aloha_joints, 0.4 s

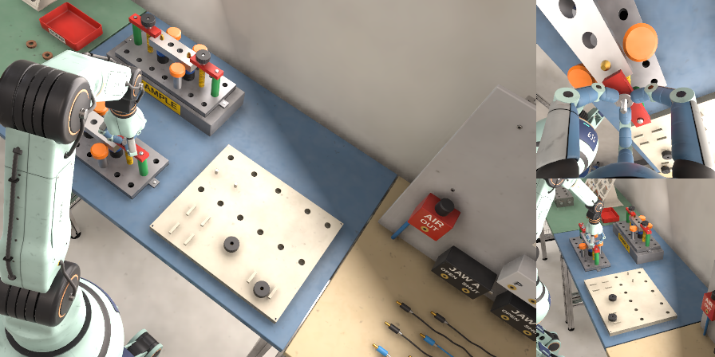R joints -24 16 116 0 41 84, 375 184 96, -2 5 -100, 51 -86 -5, 19, tips 0 -19 132, 15 8 132, -14 8 132. Torso joints 280. Base. Camera -61 -377 1149, 48 18 -86, 57 -81 16
[-0.418, 0.286, 2.017, -0.006, 0.713, 1.458, 0.13, 0.000, -0.019, 0.132, 0.015, 0.008, 0.132, -0.014, 0.008, 0.132, 0.280, 0.000, 0.000, 0.000]

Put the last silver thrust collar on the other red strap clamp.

[-0.418, 0.288, 2.017, -0.006, 0.711, 1.457, 0.20, 0.000, -0.025, 0.133, 0.019, 0.010, 0.132, -0.019, 0.010, 0.132, 0.280, 0.000, 0.000, 0.000]
